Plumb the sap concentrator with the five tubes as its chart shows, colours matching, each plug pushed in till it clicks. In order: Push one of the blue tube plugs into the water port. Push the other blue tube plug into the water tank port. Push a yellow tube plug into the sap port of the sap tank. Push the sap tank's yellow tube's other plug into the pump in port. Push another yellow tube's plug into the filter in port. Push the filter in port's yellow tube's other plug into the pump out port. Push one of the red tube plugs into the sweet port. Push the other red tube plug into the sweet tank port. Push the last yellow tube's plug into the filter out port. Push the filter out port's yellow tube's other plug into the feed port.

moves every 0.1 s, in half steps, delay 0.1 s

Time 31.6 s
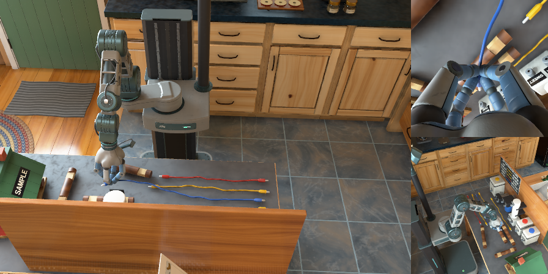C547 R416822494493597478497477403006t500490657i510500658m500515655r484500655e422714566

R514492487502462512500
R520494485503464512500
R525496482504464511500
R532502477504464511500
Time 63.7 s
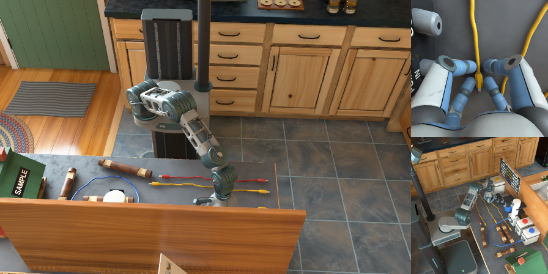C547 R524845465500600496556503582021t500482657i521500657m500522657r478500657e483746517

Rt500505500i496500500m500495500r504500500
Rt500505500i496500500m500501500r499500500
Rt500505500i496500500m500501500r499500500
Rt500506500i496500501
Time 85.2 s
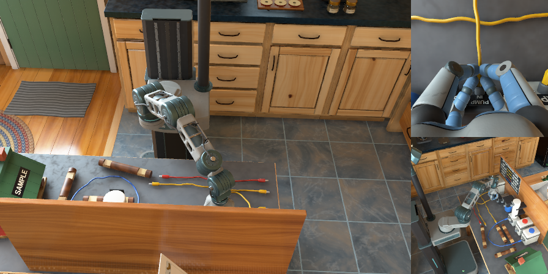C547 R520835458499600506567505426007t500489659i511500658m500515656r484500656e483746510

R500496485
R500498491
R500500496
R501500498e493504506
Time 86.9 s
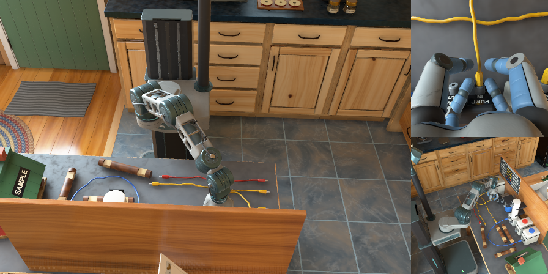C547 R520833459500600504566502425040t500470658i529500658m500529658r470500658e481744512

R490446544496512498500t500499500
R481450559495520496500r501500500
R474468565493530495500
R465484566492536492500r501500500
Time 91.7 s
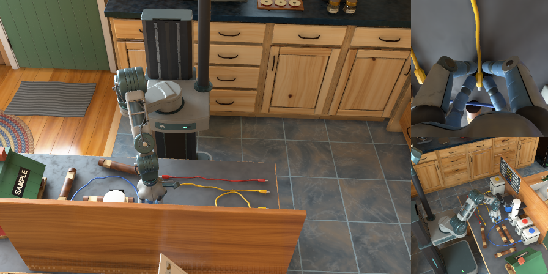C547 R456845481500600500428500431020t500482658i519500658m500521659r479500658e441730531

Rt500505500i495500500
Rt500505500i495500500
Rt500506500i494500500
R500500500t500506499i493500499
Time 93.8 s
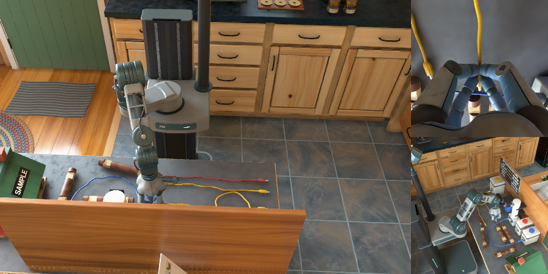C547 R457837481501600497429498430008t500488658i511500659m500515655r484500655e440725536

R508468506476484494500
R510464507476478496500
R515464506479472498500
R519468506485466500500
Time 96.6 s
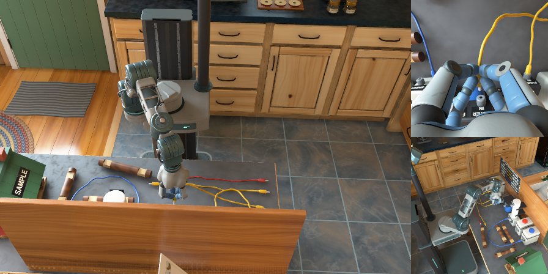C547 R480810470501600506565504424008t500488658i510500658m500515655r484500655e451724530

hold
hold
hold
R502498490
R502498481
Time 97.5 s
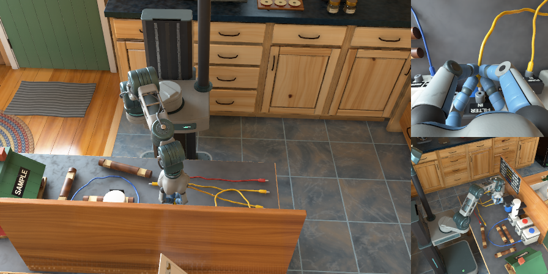C547 R480810465500600506565504424008t500488658i510500658m500515655r484500655e453727525

R500508489
R498506488
R498502488
R500500489
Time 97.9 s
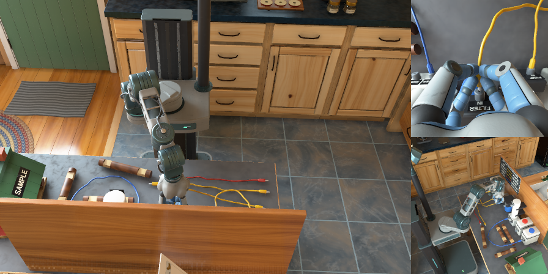C547 R480811462500600506565504424008t500488658i510500658m500515655r484500655e454728523

R501500492
hold
hold
hold
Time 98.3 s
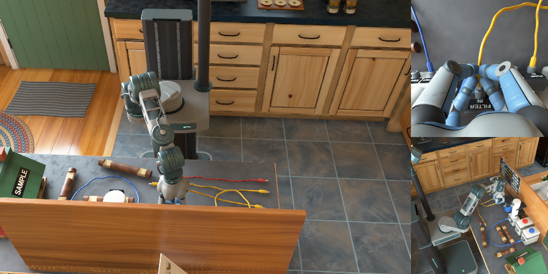C547 R480811462500600506565505424008t500488658i510500658m500515655r484500655e454729522

R501500492
R500500485
R501498483
R502498481
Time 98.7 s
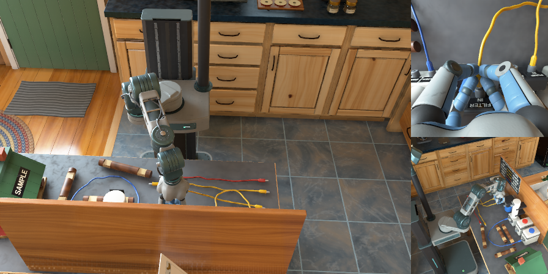C547 R480811461500600507565505424008t500488658i510500658m500515655r484500655e455730521

R501498478
R501496477
R502494481
R502494481
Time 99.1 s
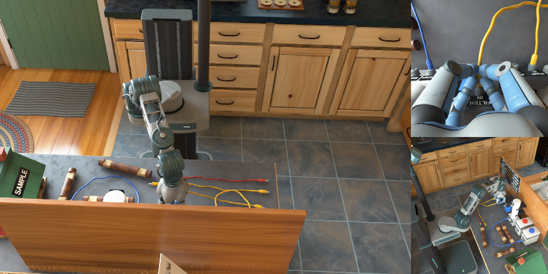C547 R480811459500600508565506424008t500488658i510500658m500515655r484500655e455731519

R501492478
R501490477
R501492477
R501496478
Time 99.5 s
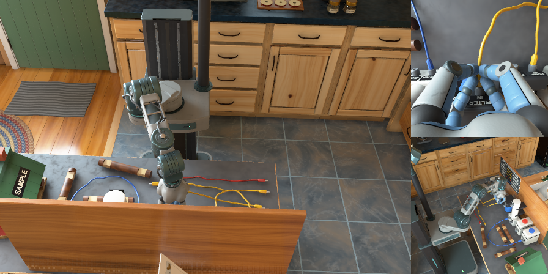C547 R480811459500600509565507424008t500488658i510500658m500515655r484500655e455731519

R502498486
R501500492
R502500496
R501500498
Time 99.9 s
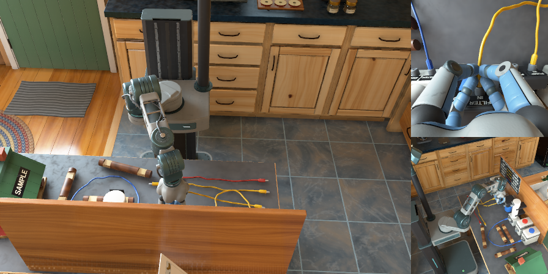C547 R480811459500600507565505424008t500488658i510500658m500515655r484500655e455730520

R501500498
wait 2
R501500498t500529480i462500468m500467476r534500475
R500500500t500513490i481500485m500482489r519500489
Rt500494498i506500497m500502500r499500500
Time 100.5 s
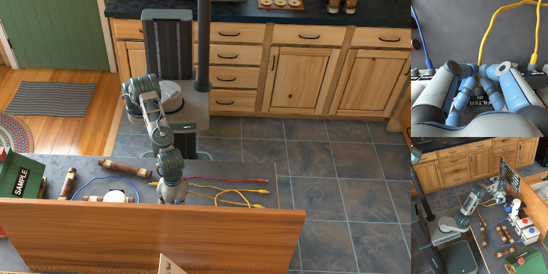C547 R480811459500600506565504424009t500487658i510500658m500515655r484500655e455730521

Rt500487500i515500500m500510503r491500503
Rt500485502i518500502m500511503r489500503
Rt500491501i512500502m500511502r489500502
Rt500498500m500505501r495500501
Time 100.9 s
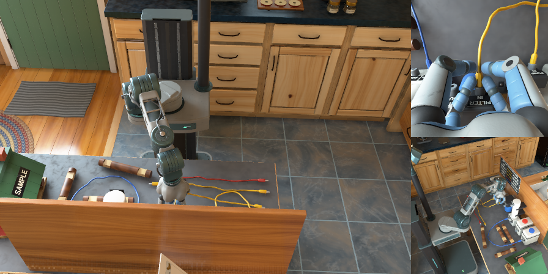C547 R480812459500600506565504424032t500474657i525500657m500525657r474500658e455730521

Ri501500500m500501500r499500500
Rm500498500r502500500
R501492503t500495500i505500500m500503500r497500500
R500478509m500504500
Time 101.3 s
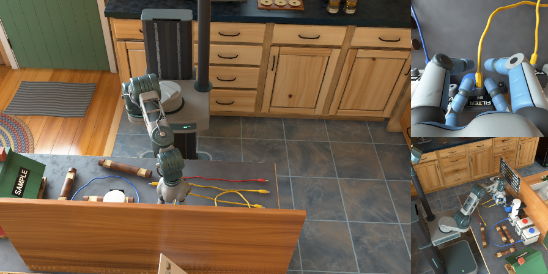C547 R480811459500600506565504424034t500473657i527500657m500527658r473500658e454729521

R504462521498496499500
R509448539496492498500
R519450556492484499500
R530466567488474497500
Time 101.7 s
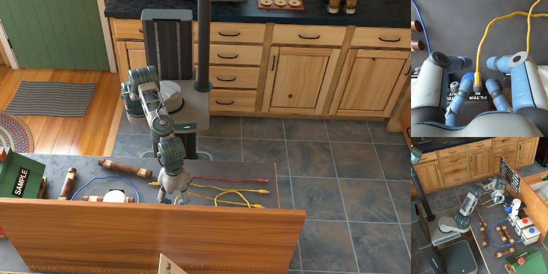C547 R482802467501600502570501428042t500469657i531500657m500530658r470500658e453723530

R538482569486468496500
R546492561486466496500
R555500550489466495500
R564508539489464495500
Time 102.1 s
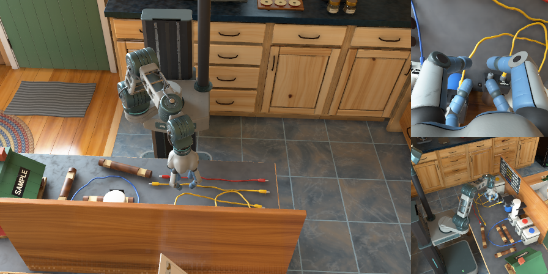C547 R492800479505600493585492447042t500469657i531500657m500530658r470500658e451717543

R569516528488464497500
R575520519490464498500e524510506
R580524511491464496500
R583526505491466496500
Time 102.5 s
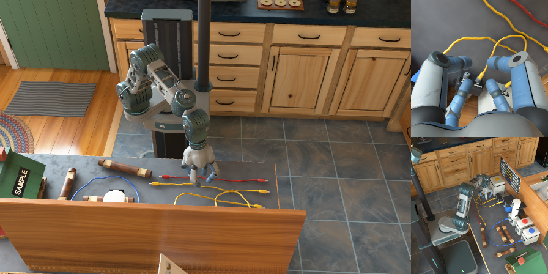C547 R508804484509599487595487472042t500469657i531500657m500530658r470500658e456718544

R585528504490466498500
R585530504490464498500
R585530504490464498500
R584528503491464496500
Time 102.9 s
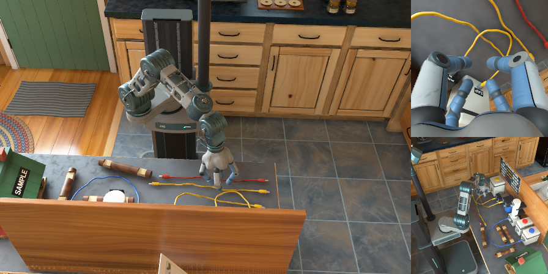C547 R526810484514598483599485499042t500469657i531500657m500530658r470500658e467721541

R585528504491464496500
R584528502489464495500
R584528502488464497500
R584530502490464498500
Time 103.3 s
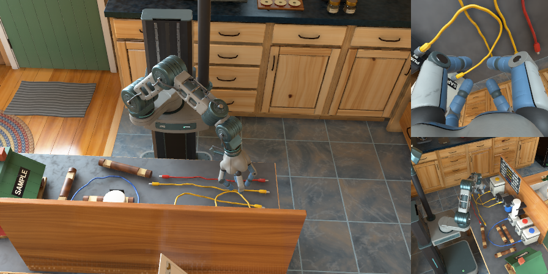C547 R544816485521596481595484526042t500469657i531500657m500530658r470500658e477726537

R582530503490466498500
R577526503491468496500e545536487
R564520504493472497500e534530491
R545516502494480498500
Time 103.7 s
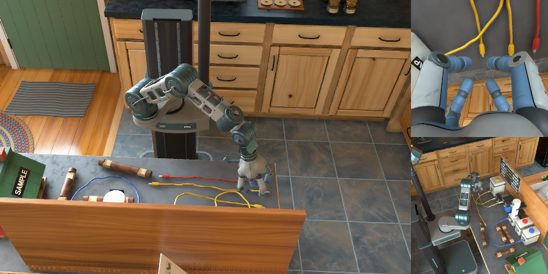C547 R560821486527595481586485548042t500469657i531500657m500530658r470500658e487733534

R529510499494488498500
hold
hold
hold
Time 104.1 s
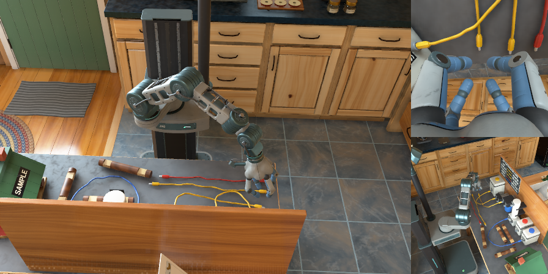C547 R564823486528594481583486553042t500469657i531500657m500530658r470500658e489734534

hold
R500506500503500503500t500504500i496500500m500497500r503500500
R501514498508500508500t500507498i490500497m500489496r512500496
R503524493511502516500t500503500i497500500m500497500r503500500
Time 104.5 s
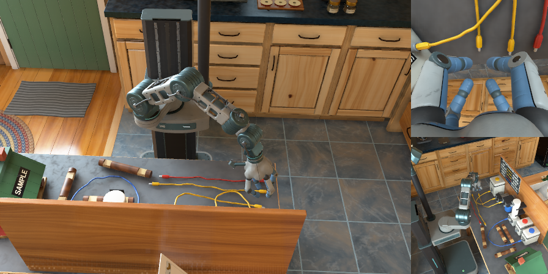C547 R564825485525596484584487553031t500474656i525500656m500525656r476500656e491735533

R504534491513502521500t500507497i489500495m500488495r512500495
R505540489514500523500t500499501i502500501m500503501r497500501
R503542488516500524500m500504502
R502544490516500522500t500496502
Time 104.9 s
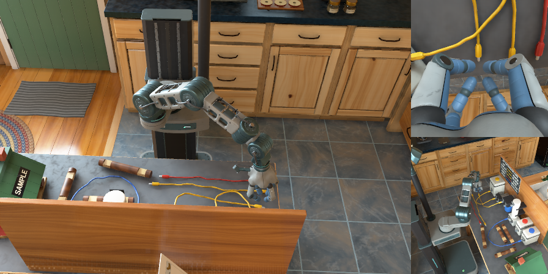C547 R564833483508600495586496551032t500474657i525500656m500525657r475500657e502742526

R501548492515500522500
R497548497509500515500
R493546501
R481534505
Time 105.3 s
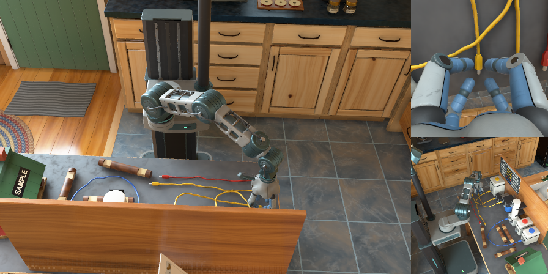C547 R563842483499600501586500551035t500473658i526500657m500527658r474500657e510750522

R473522506500500500500
R471510507
R474504509
R482502505
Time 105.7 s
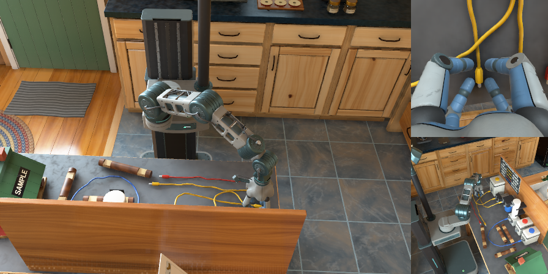C547 R558845484499600500586500551035t500473658i526500657m500527658r474500657e506749523

hold
hold
Rt500505500i496500501m500495500r504500501
hold
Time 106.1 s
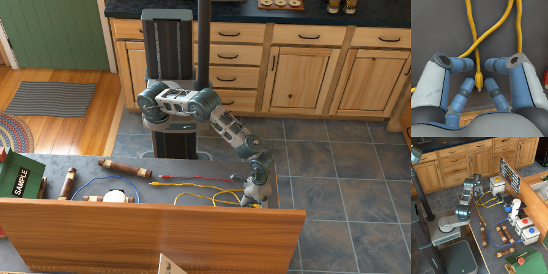C547 R557845485499600501586500551033t500474658i526500657m500526658r474500657e505748523

Rt500505500i496500500m500494500r505500500
Rt500505500i494500500m500494500r506500500
Rt500505500m500499500r503500500
Rt500505500i495500500r500500499
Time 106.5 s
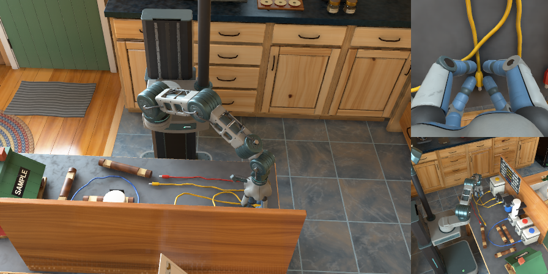C547 R557845484499600501586500551021t500482658i519500658m500521658r479500658e505748523

Rt500505500i494500500r500500499
Rt500505500i495500500
Rt500505500i494500500
Rt500506500i494500500
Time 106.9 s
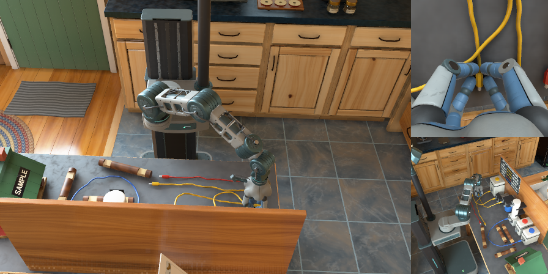C547 R557845484499600501586500551017t500486659i514500659m500522658r478500658e505748523

Rt500507499i493500499
Rt500502498i492500498
Rt500502498i490500498
Rt500511495i486500493m500489495r510500496
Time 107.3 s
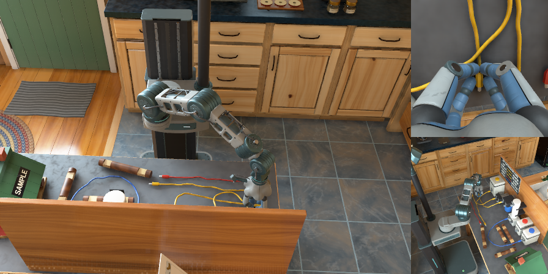C547 R557845485499600501586500551016t500487659i512500660m500522658r478500658e505748523

Rt500522488i470500480m500472485r527500485
Rt500532479i458500464m500460472r540500472
R500500500t500533476i456500460m500461470r541500468
R498490499t500531478i458500463m500465473r536500473
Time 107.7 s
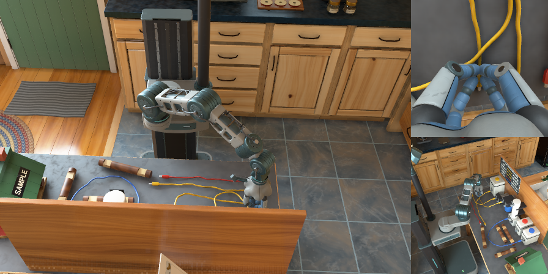C547 R557845484499600501586500551006t500489658i510500659m500515655r483500655e505748523

R498476499t500531477i457500462m500465472r537500472
R501468498t500532477i457500461m500464471r538500471
R502468501i456500460r538500470
R502480501
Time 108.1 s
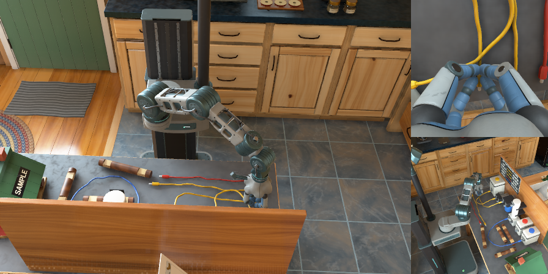C547 R557838484499600500586500551006t500489658i510500659m500515655r483500655e504745523

R500492500
hold
hold
hold
R496492514499502497500
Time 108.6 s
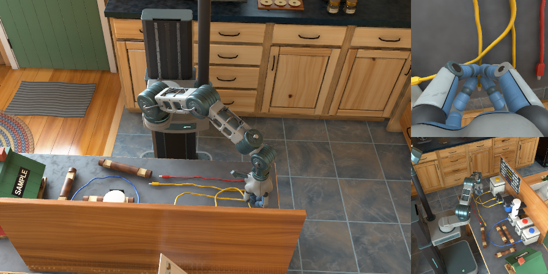C547 R557838484499600501586500551006t500489658i510500659m500515655r483500655e504745523

R491484531496504494500e470480524
R484478556492508483500
R477476573489510476500
R469474578488514473500
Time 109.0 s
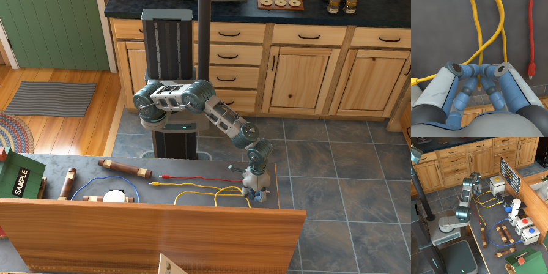C547 R555834494510599495588494547006t500490658i510500659m500514655r484500655e494737532

R463478571490520474500
R454484552494526478500
R446488533498532484500t500532477
R445490517502536490500
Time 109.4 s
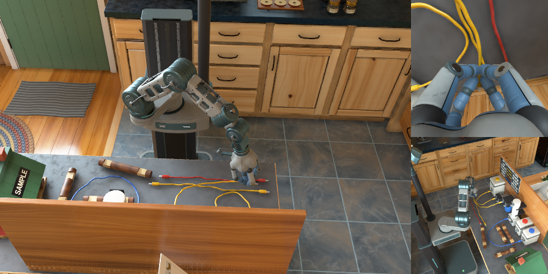C547 R547831505523596486592482534006t500490658i510500659m500514655r484500655e478727544

R445492507505536493500
R444496500506536496500
R443496495508536497500
R443496495508536497500
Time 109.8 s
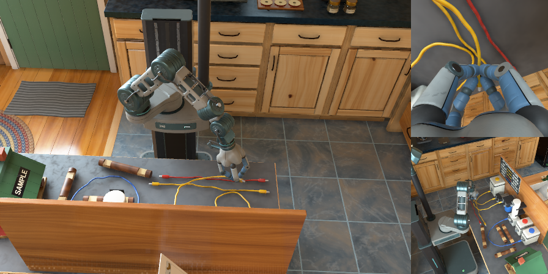C547 R535829506524595482597477508006t500490658i510500659m500515655r484500655e470723548

R444496493508538497500
R445496491508538497500
R446498488508536497500
R448496480507536499500
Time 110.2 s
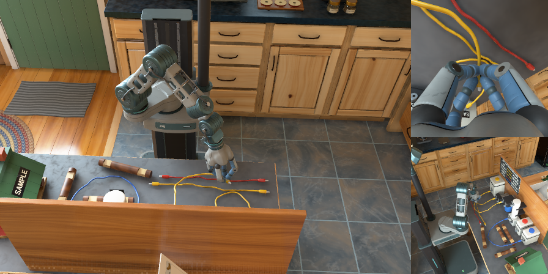C547 R523829505522596482595474480005t500490658i510500659m500515655r484500655e463720549

R449498471507536499500
R455498459508536501500
R460498446508536501500e489512480
R469498426509536504500
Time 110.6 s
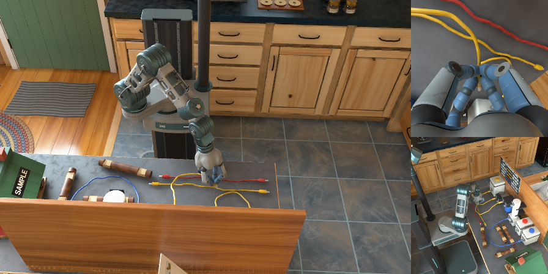C547 R513828498517597482586476454005t500490657i510500659m500515655r484500655e459721547

R473500412510536507500
R481506409514532508500
R486514416516528509500
R492520433518520510500
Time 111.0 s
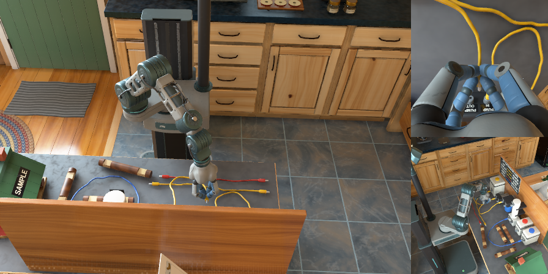C547 R507829478508599489571487431005t500491657i510500659m500515655r484500655e463728533

R495524450519514511500
R499520467516508509500
R501516478512506507500
R500508491
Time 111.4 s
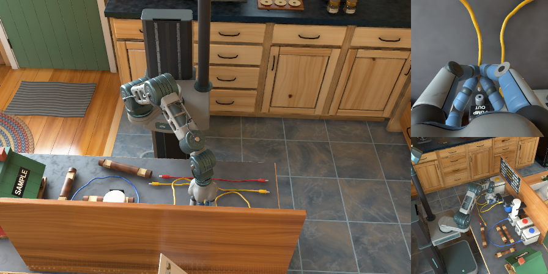C547 R506833471501600500567499425005t500491657i510500659m500515655r484500655e469735522

hold
R500498500
hold
hold
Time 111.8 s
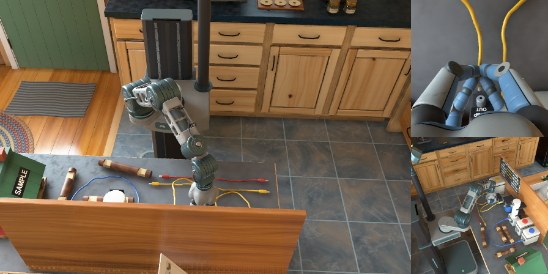C547 R506834470500600502566501425005t500491657i510500659m500515655r484500655e470735521

hold
R500500500
R501500498
R501500487504498500500
R501498478506494501500
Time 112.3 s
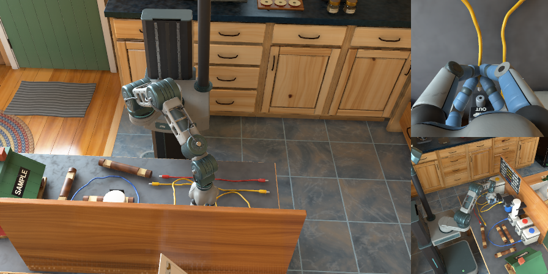C547 R507834469500600502566502425005t500491657i510500659m500515655r484500655e470736520

R499500473
R498502475503498499500
R498504480
R500506485500500500500
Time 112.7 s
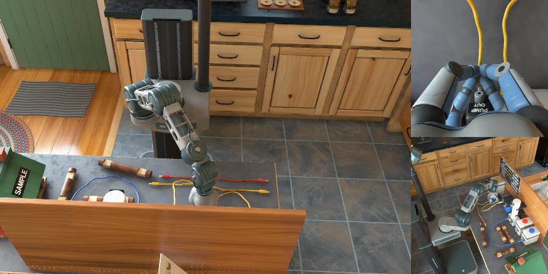C547 R506834464500600505568503427005t500491657i510500659m500515655r484500655e471739516

R500508489
R500506489
R498502488
R500500489
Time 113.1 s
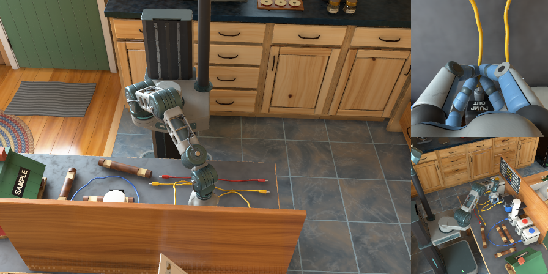C547 R506835462500600505568504427005t500491657i510500659m500515655r484500655e472741514

R501498492
hold
hold
hold
